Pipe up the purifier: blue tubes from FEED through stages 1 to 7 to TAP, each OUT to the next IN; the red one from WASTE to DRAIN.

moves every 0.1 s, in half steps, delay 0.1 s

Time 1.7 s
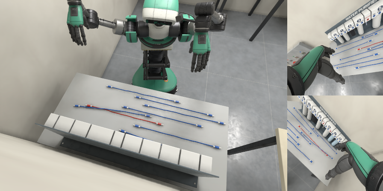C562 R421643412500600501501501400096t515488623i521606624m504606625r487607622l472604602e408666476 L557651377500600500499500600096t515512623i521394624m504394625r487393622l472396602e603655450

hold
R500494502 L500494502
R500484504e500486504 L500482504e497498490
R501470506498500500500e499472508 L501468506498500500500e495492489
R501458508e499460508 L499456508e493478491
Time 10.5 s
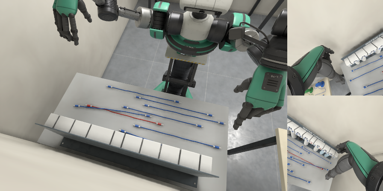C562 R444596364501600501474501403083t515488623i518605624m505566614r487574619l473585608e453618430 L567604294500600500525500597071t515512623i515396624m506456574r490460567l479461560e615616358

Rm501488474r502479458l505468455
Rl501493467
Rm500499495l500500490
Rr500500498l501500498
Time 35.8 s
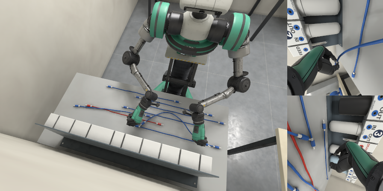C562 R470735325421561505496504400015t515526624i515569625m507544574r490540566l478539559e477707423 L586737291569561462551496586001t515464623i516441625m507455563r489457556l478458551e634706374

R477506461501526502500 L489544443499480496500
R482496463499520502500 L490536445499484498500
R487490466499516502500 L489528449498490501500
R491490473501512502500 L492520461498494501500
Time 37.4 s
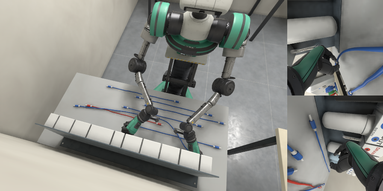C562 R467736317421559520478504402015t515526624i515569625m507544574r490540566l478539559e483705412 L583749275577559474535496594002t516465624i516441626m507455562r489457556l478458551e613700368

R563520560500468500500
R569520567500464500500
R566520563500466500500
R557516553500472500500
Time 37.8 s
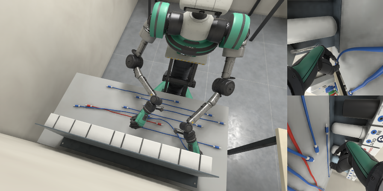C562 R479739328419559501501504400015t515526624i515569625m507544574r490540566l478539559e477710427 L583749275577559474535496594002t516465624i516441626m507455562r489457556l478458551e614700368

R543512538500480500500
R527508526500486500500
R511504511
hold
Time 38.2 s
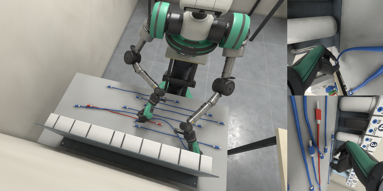C562 R487742335420559490515503401015t515526624i515569625m507544574r490540566l478539559e475710433 L583748275577559474535496594002t516465624i516441626m507455562r489457556l478458551e614700368

hold
hold
hold
R489504499
R477508498500498500500
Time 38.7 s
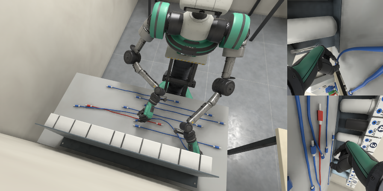C562 R487742334420559490515503401015t515526624i515569625m507544574r490540566l478539559e475710433 L583749275577559474535496594002t516465624i516441626m507455562r489457556l478458551e614700368

R462516496
R453520494500498500500
R455528493
R466534497500498500500
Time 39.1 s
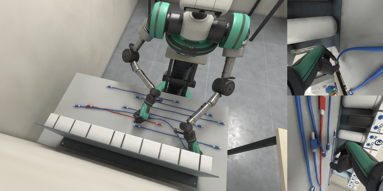C562 R478746333420559489516504401015t515526624i515569625m507544574r490540566l478539559e472708435 L583749275577559474535496594002t516465624i516441626m507455562r489457556l478458551e614700368

R481538499
R494536500
R500530500e503500497
R502522499
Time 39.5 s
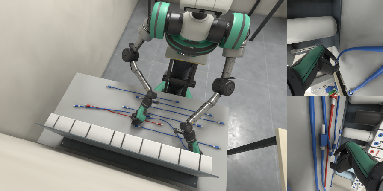C562 R476754333420559489517504401015t515526624i515569625m507544574r490540566l478539559e472709436 L583749275577559474535496594002t516465624i516441626m507455562r489457556l478458551e614700368

R500512500
R502512501
Ri500501500
Ri501500500
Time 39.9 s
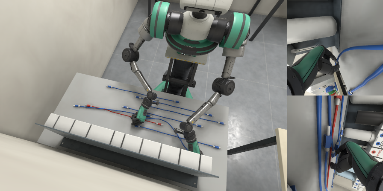C562 R476755333420558488517503401015t515526624i515568625m507544574r490540566l478539559e472709436 L583748275577559474535497594002t516465624i516441626m507455562r489457556l478458551e613700368

hold
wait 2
R501508502t501499501i501502501
R501506502t501498501i501503501
R502502501504498499500i501504501
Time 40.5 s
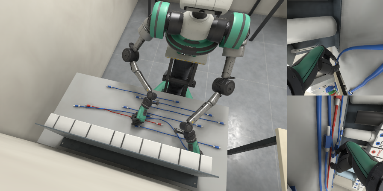C562 R476754333420559488517503401015t515525625i515568626m507544574r490540566l478539559e472709436 L583748275577559474535497594002t516465624i516441626m507455562r489457556l478458551e613700368

R505500503t501498500
R511498503502496501500t501498500i501503500
R519498503
R526498505
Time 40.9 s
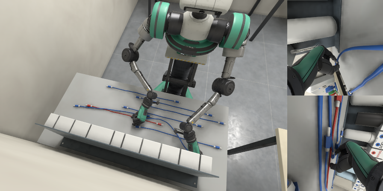C562 R478754333420558487519504402019t515523625i516571626m507544574r490540566l478539559e472709436 L583749275577559474535496594002t516465624i516441626m507455562r489457556l478458551e613700368

R531498506i500499500
R531498506i499498500
R528498505t501501499
R528500505
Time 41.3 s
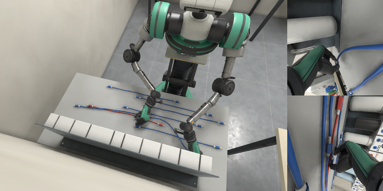C562 R484754334420558487519504402019t515523625i515570626m507544574r490540566l478539559e474710436 L583748275577559474535496594002t516465624i516441626m507455562r489457556l478458551e613700368

R522502505 Lt500488496m500500501
R513504503
R506504500
R502504499
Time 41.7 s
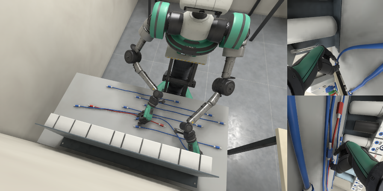C562 R487755335420558487519504402018t513523624i515570626m507544574r490540566l478539559e476711435 L583748275577559474535496594002t515465624i516441626m507455563r489457556l478458551e613700368

hold
Rt503502501
hold
Rt504502500
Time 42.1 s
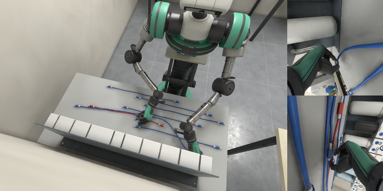C562 R487755335420558487519504402018t513523625i515569626m507544574r490540566l478539559e476711435 L583748275577559474535496594002t515465624i516441626m507455563r489457556l478458551e613700368

hold
Rt505502500
hold
Rt505503500
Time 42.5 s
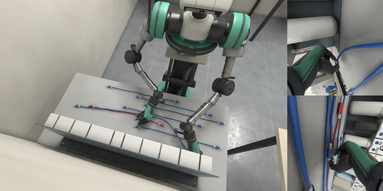C562 R487755335420558487519504402018t513523625i515569626m507544574r490540566l478539559e476711435 L583748275577559474535496594002t515465624i516441626m507455563r489457556l478458551e613700368

Rt506503500
Rt504505500i500496500
Rt502506500i500494500
Ri500494500
Rt502507500i501493500
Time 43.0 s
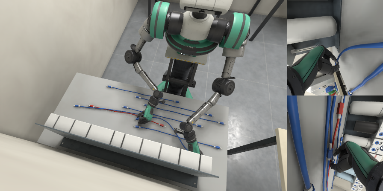C562 R487755335420558487519504402013t514526625i515565626m507544574r490540566l478539559e476712435 L583748275577559474535496594002t515465624i516441626m507455563r489457556l478458551e613700368

R500502500t501506500i501493500
Rt501506500i501492500
Rt500506499i501491499
Rt500506500i501490499
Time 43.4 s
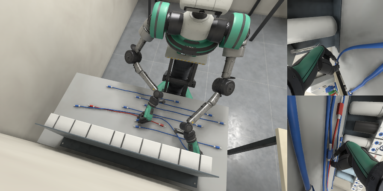C562 R487755335420558487519504402004t515533625i515560627m507544574r490540566l478539559e476712435 L583748275577559474535496594002t515465624i516441626m507455563r489457556l478458551e613700368

Rt500503499i501493498
Rt501509497i502488496m500500499r500500499l501500499
Rt502515495i503484494m500500497r500500497l501500497
Rt503519494i503485494
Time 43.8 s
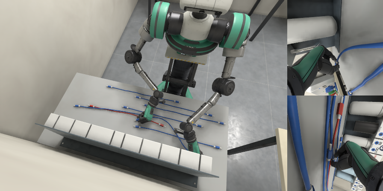C562 R487755335420558487519504402003t514531625i516555626m507544573r490540565l479539558e476712435 L583749275577559474535496594002t515465624i516441626m507455563r489457556l478458551e613700368

Rt503519494i502487494m500500497r500500497l501500497
Rt503518494m500500497r500500497l501500498
Rm500500497l501500498
Rt502516495i503485494m500500497r500500497l500500498
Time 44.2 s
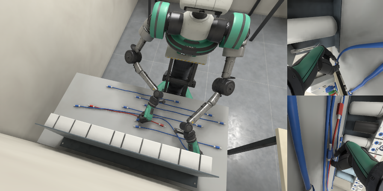C562 R487755335420558487519504402002t515534624i516557626m507544568r490540561l479539555e476712435 L583748275577559474535496594002t515465624i516441626m507455563r489457556l478458551e613700368

hold
R498502501t502519494i504481493m500500497r500501497l500501498
R498494501t503527489i505473487m500500497 L500496500
R501488502t503528488i504471486m500500497 L501492502
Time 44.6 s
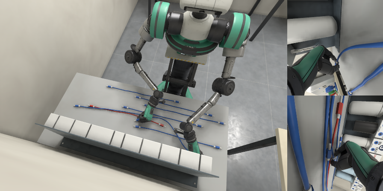C562 R487754335420558487519504402001t514535624i518557626m507544565r490541558l479540552e476711435 L583748275576559474535497594002t515465624i516441626m507455563r489457556l478458551e613700368

R501476502501498498500t504528488i503470485m500501498r500501499l500501499 L502488508
R498464499499494498500t504521492i503477490m500501498 L507482517
R496456499500490500500t503514496i502485495r499501499l500501499 L510476530500502500500
R496452499500486500500r499501499l500501499 L515472540501504502500e554514510
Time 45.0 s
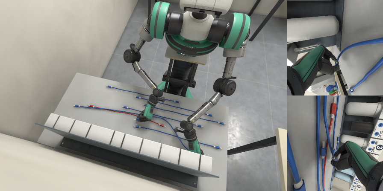C562 R487747335421559483524504403002t515534624i516558626m507545563r490542557l478541551e473710436 L584744279576559473536497593002t515465624i516441626m507455563r489457556l478458551e618702369

R499448498499480498500 L517468547501508502500t501486495i502513495
R499448498499478498500i503484494r500501499 L520466551502512501500t501484494i503516494
R501452496501476498500 L520464553502518501500t502481493i504519493
R503456495501476498500 L522460550501522502500t502478491i504521491
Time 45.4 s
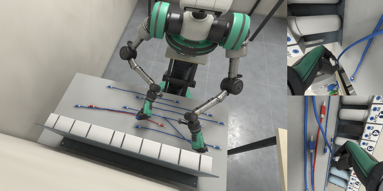C562 R487738334425560473537504407002t515534625i516557626m507545563r490542556l478542551e466705438 L587738288573560467544497590001t515465624i517441625m507455563r489457556l478458551e632705373

R507458494501476496500e466466505 L519458542501528504500t502476490i503524490
R507456494501478496500e469468502 L517456535503534503500t503473489i502526488
R508454492501480496500e473470499 L516456529503536503500
R508456492501482498500 L518456528503538503500
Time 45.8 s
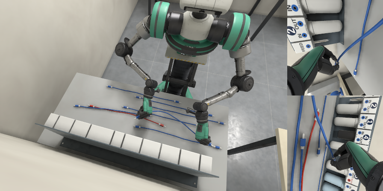C562 R489729332432562462551503414002t515534625i516557626m507545563r490542556l478542551e460698439 L590729295562562452563497578001t514464624i516441625m507455563r489457556l478458551e649703378

R511454493501482498500 L517456526503538503500t505474488
R515456494501480496500 L515454527503538503500
R521456492501480496500 L511456526503538503500
R529456492501478496500 L508454523503540503500
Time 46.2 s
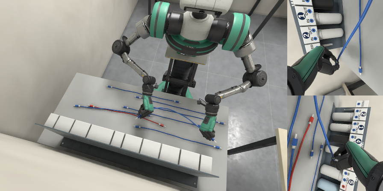C562 R493719330440564452564502423002t515534625i516557626m507545563r490542556l478542551e457694438 L592719301544564437583498555001t516464624i516441625m507455563r489457556l478458551e665695381

R538456494501476498500 L504456522503540503500
R546456494501474498500 L499458521503538503500
R559458495503472497500 L493458520503538503500
R566458493503472495500 L489458520505538503500
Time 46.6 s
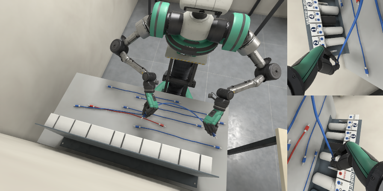C562 R502712328449566444575502434002t515534625i516557626m507545563r490542556l478542551e455690434 L591712304526566430594498534000t517464624i516441625m507455563r489457556l478458551e676684384

R570458492503472495500 L488458518505538503500
R572462491503470497500 L487462512505538503500
R572468483503472497500 L483468505505538503500
R571474473503474497500t502516495i502483494r500501500 L480474495504534501500
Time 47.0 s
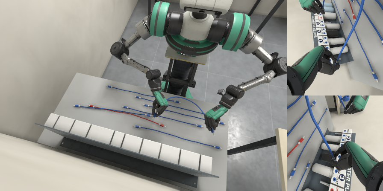C562 R517704326463568437587502451002t515534625i516557626m507545563r490542556l478542551e458690426 L588704307506568427600499507000t517464624i516441625m507455563r489457556l478458551e680675384

R572484460503476497500t502515495i502485495 L479482483502532501500
R569492449501476498500t502517494i503484494 L476490471502530501500t501474488
R564502436501478498500t502519493i504480492 L472500458503526503500
R555506426501482498500t502521492i503477490 L470506448502522501500
